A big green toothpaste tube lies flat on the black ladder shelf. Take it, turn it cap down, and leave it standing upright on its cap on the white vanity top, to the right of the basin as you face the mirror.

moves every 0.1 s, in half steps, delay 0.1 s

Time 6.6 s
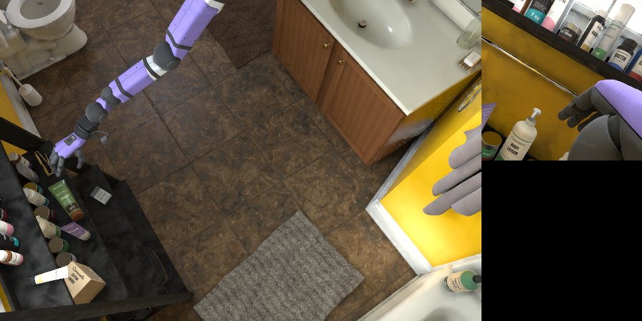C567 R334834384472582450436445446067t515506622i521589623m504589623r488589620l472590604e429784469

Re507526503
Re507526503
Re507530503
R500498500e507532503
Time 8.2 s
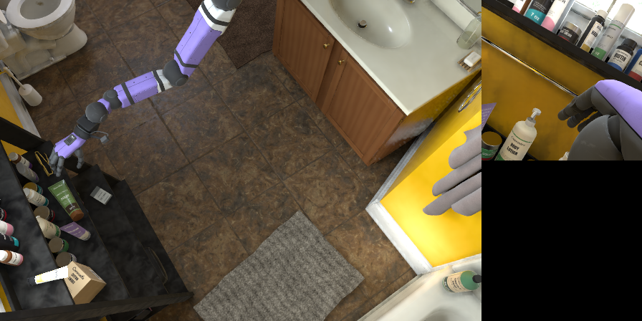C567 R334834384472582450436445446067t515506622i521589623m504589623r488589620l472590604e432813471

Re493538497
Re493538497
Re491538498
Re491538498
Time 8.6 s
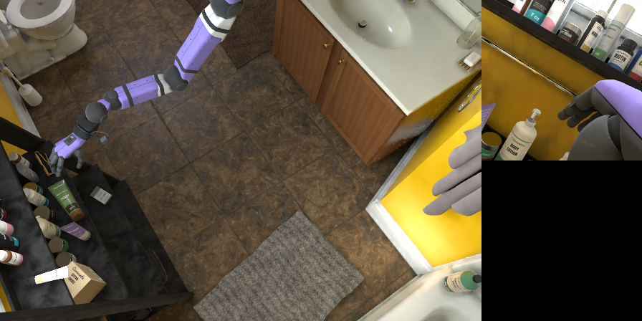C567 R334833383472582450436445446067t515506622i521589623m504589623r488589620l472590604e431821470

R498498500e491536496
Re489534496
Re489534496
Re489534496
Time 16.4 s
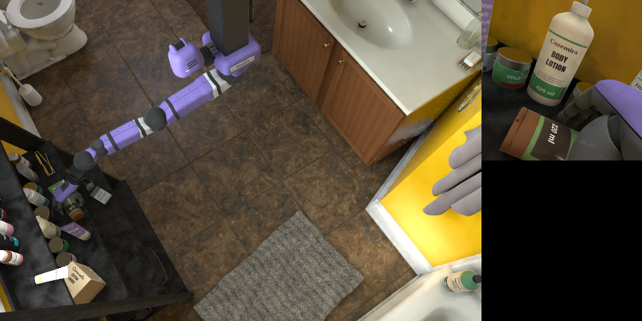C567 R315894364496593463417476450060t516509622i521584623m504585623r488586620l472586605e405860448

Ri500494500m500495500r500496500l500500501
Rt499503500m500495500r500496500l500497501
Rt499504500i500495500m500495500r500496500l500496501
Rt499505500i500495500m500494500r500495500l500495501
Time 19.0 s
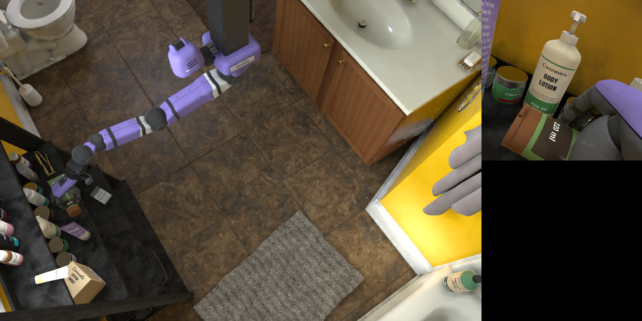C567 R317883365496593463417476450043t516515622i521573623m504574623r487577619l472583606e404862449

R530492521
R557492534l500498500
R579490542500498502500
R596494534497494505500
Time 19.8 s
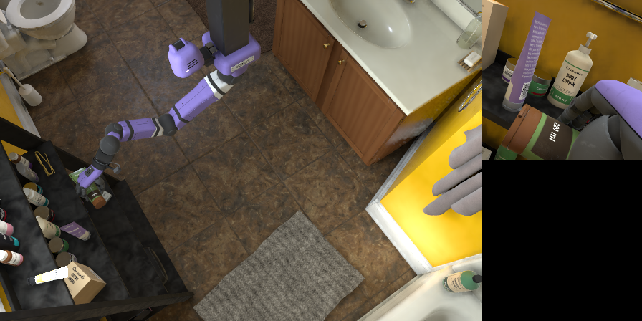C567 R345882373491590457423467446043t516515622i521573623m504574623r488578619l472582606e412890456

R615518476484472513500r501494499l501492501
R615516482484472513500l500499500
R615512484486472513500l500499500
R616510488486470511500l501498500
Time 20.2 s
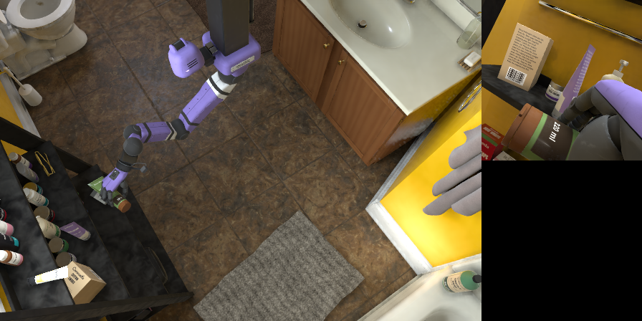C567 R368885368491584446437453438043t517515622i521573623m504574623r488577619l472579607e423905458

R618508489486470511500l501490501
R617508492485470509500
R617508492487470509500
R615506494487470509500t498540485l500494501
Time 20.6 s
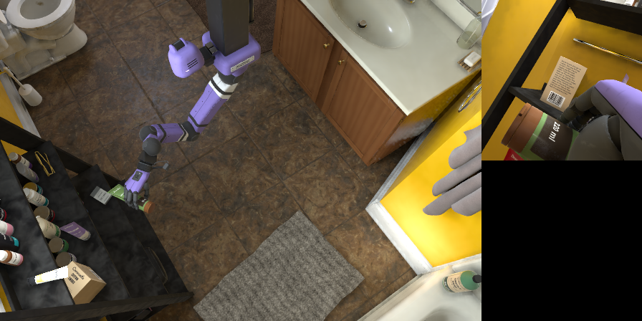C567 R392887366496578437455442432043t518515622i521573623m504573623r488576619l472577607e433916461

R615504496487470509500
R618504500489468508500t497540485l501496500
R616502500489468508500l502499500
R614502500489468508500
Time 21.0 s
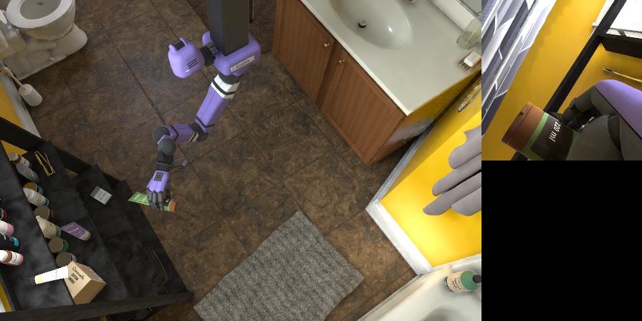C567 R416888365505572431473434430043t518515622i521573623m504573623r488575619l472576608e442922464

R615502502489468508500
R615502504489466508500
R615500506489466508500t497540485r500496500l500499500
R614500509489466508500
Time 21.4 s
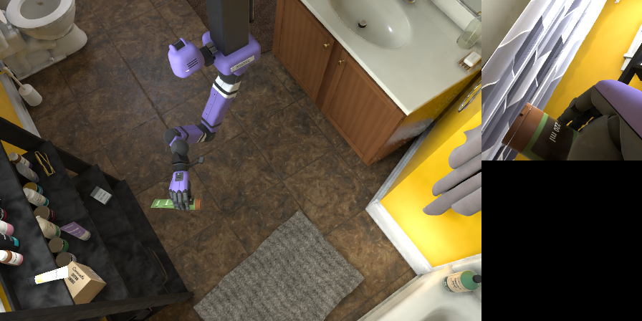C567 R440888365516568428494428431043t517515622i521573623m504573623r488576619l473578607e450927466

R614500510489466508500
R612500513489466506500r500494499l500499500
R611498515487466507500
R611498517487468507500
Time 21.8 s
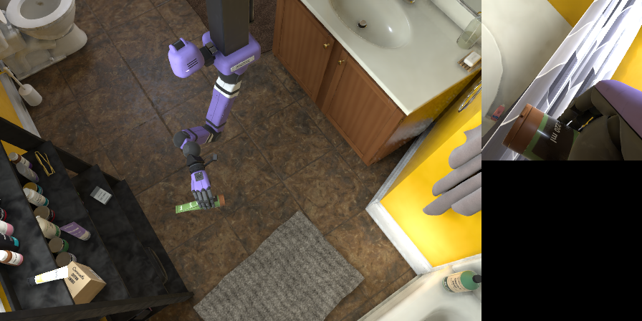C567 R465888367529563428514423438043t515515622i521573623m504574623r488577620l473579607e457929467

R612498519487468509500
R612496523487466509500
R611496525487466507500
R609496528487468507500
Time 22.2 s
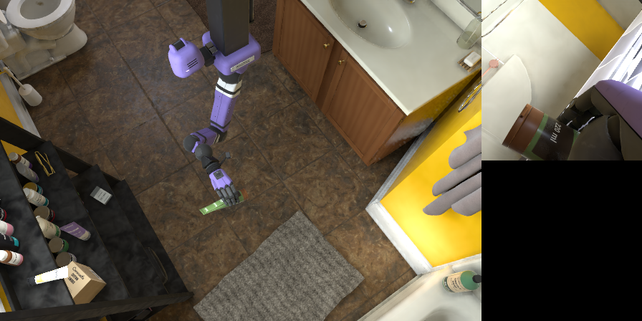C567 R488887371542559431532419450043t515515622i521573623m504574623r488577620l473579607e463931467

R610496532487468507500
R608494534485468507500
R607494536485468507500
R605492539485470507500
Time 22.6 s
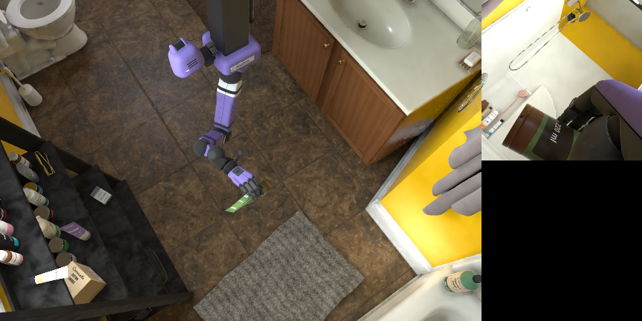C567 R511886378554555437545417467043t515515622i521573623m504574623r488577620l473579607e469932466

R606492543485470507500t500539486m501488497l499499500
R604492545483470505500
R603492547483470505500
R601492550483472505500l500492501
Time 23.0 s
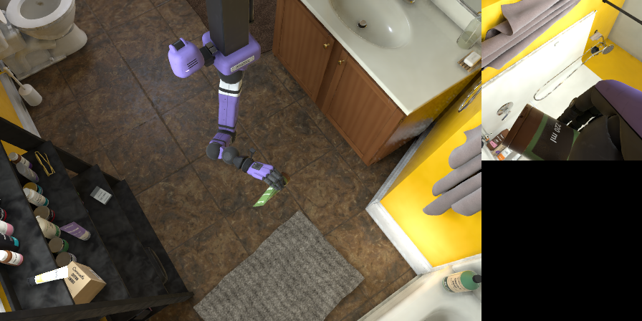C567 R534885386565551443554417487043t516515622i521573623m504574623r488577620l472579607e475932465

R600490554480472504500
R599488556480472504500
R597488559480472504500
R595486559480474504500
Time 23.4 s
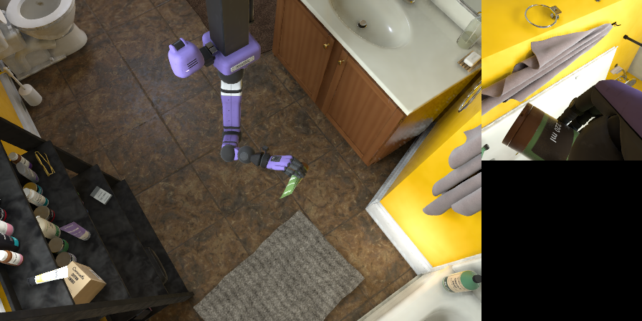C567 R555883397573547451558419509043t517515622i521572623m504573623r487576619l472577607e482932463

R594486563478474502500
R593486568478476502500
R591486568478476500500
R591484568478478500500
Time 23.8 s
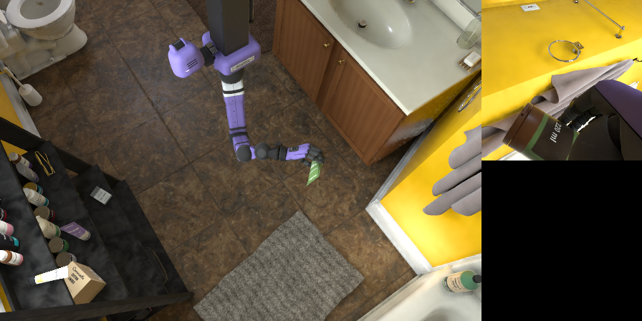C567 R575880411581542458556423531043t517515622i521572623m504573623r487576619l472577607e490930461

R589482570477478498500
R585482573477478498500t498540485l501496500
R584484575477478498500
R582480578477480496500
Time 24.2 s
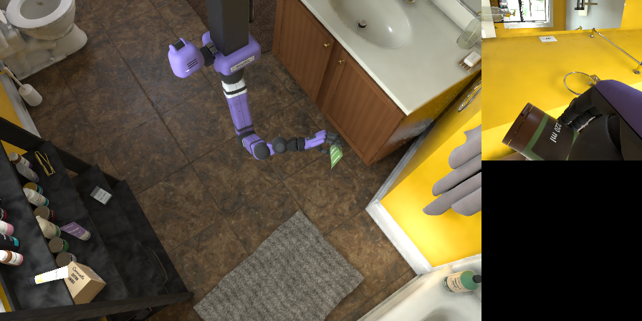C567 R594877425587535465549430552043t517515622i521572623m504573623r487576619l472577607e500929459

R582480578477482496500l501494501
R580480578477482496500
R580480578478482494500
R581480580480484494500t497540485l501499500
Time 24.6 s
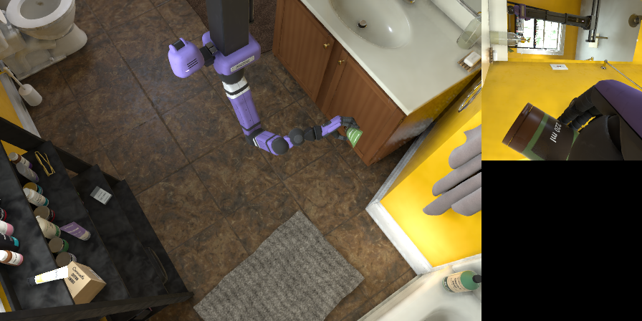C567 R611873441592528472540439569043t517515622i521573623m504573623r487576619l472577607e511926460

R579482582480486494500
R579480582480486494500
R579482580480486494500l499500500
R581484580481488496500
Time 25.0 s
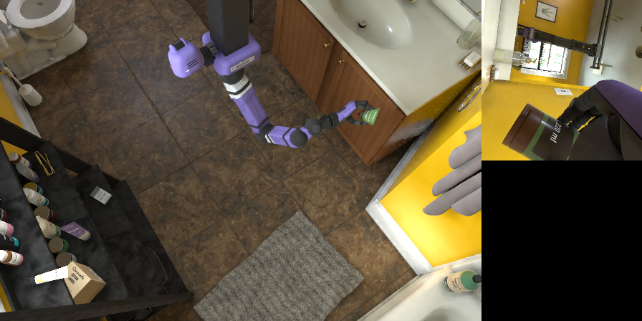C567 R628868458595521478529448580043t516515622i521573623m504573623r487576619l473578607e523922463

R581486580481490496500
R581490582483490495500
R581492580483490495500
R581494580483492497500
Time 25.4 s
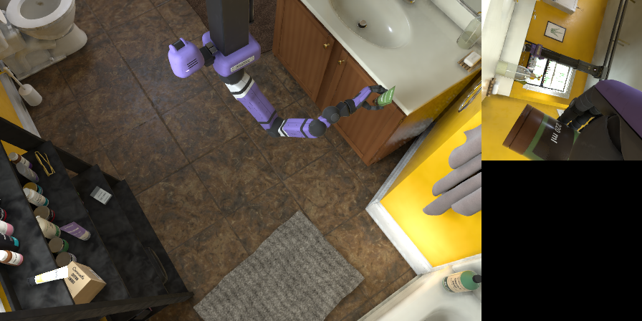C567 R645865475598515484521459589042t515515622i521573623m504573623r487577619l472579607e535916468

R583496580484494499500
R583502582484494499500t500539486r501495500l500499500
R581508582482496501500
R579512582482496503500
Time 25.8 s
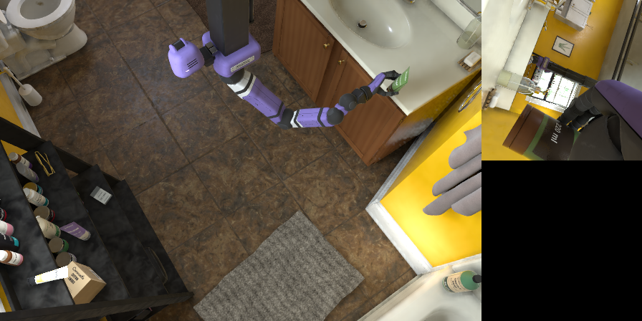C567 R662865492598512487516469594042t515515622i521573623m504573623r488577620l472580607e547909475

R579516582482496503500
R577520581480498504500
R572524580481498506500
R561524572483500507500t501539486r500494499
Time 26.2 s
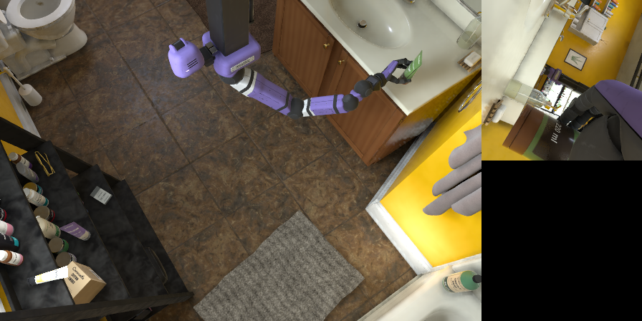C567 R679868509598513488514482597043t515515622i521573623m504573623r488577620l472580607e557900484

R545522552485500507500
R526516532489500504500
R512510512
hold
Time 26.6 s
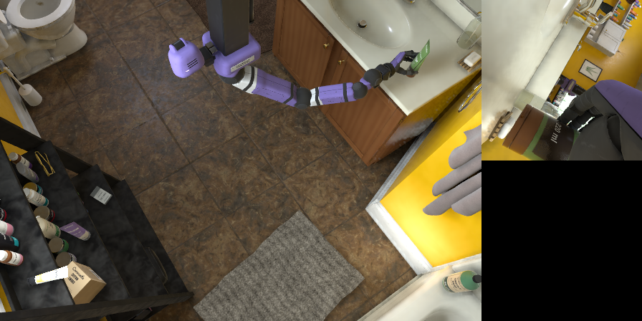C567 R689873521598515487514493599043t515515622i521573623m504573623r488577620l472580607e562892492

hold
hold
R500518498t502539486
R500536498502500498500
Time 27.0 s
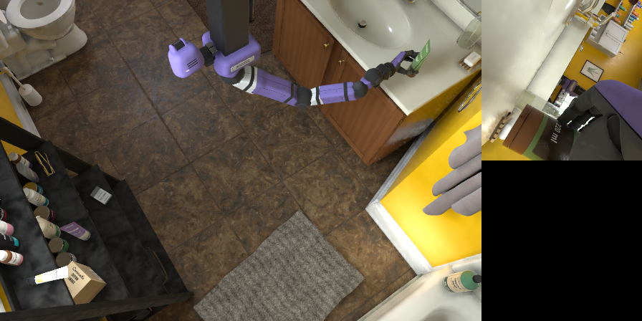C567 R689873521598515487514494599043t515515622i521573623m504573623r488577620l472580607e563892492

R498552498
R498548500502500498500
R500538500502500498500
R500524500
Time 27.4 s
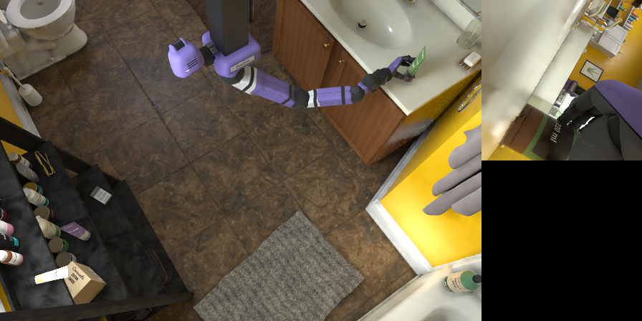C567 R689883521598514487514493599043t516515622i521573623m504573623r488577620l472580607e560896492

R500520500
R500518500
hold
hold
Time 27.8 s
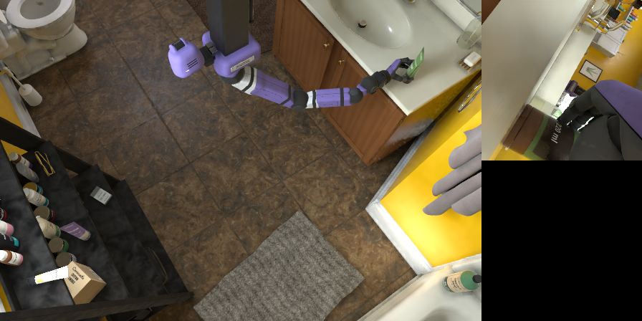C567 R689886521598513487514492599042t515515622i521573623m504573623r488577620l472580607e559898492

hold
R500508500t501521495i499489498m500494498r500497500l500499500
Rt501500500i501500500m501500500r501500500l501500500
Rt500498500i500501500m500501500r500502500l500502500
Rt500497500i500502500m500503500r500503500l500503499
Rt501497500i500504500m500504500r500504500l499504499
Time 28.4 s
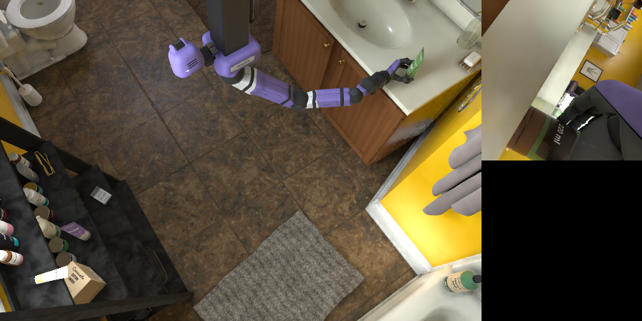C567 R689887521598514487514492599046t514513622i521574623m505575623r488578620l473581607e559898493

Rt501494499i500508500m500508499r500507500l500507498
R500498500t501489500i500514500m500515500r500514500l500508497
Ri500513500m500514500l500510496
Rt500495500i500510499r500507499l500505498
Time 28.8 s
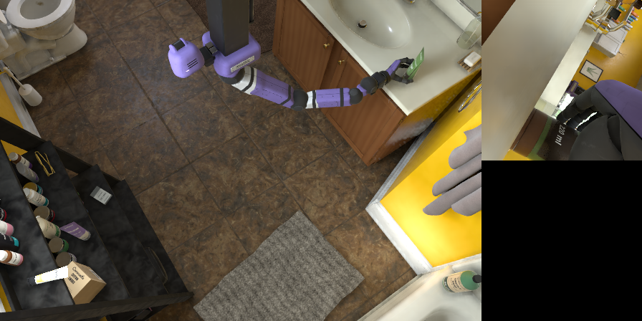C567 R689887521598514487514492599067t515505622i521586623m504587623r488590620l472589604e559898493

hold
hold
Rt500501500
R490498500
R474494503
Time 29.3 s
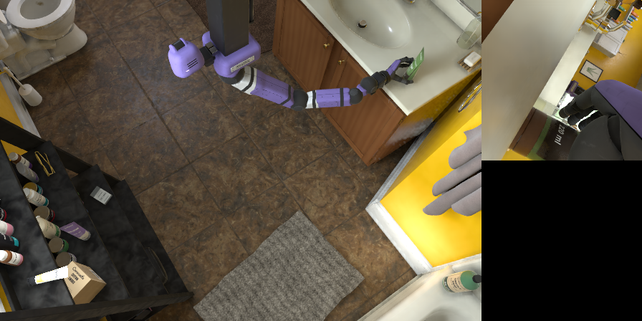C567 R689887521598514487514492599075t515502622i521592622m504593623r488593619l472593603e559898493

R454492505
R440488507
R429482510
R418472510
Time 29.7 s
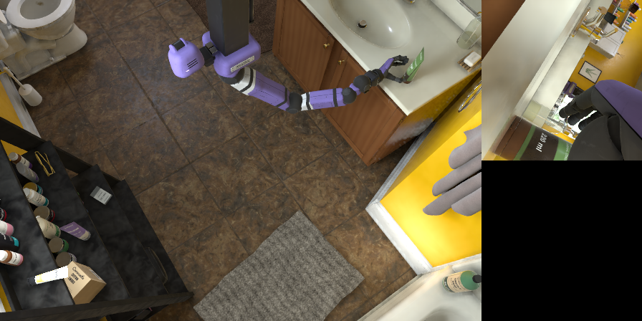C567 R679885522598514487514492599075t515503622i521592622m504593623r488593619l472593603e554905493

R412468511
R414466509
R428470508
R448476506
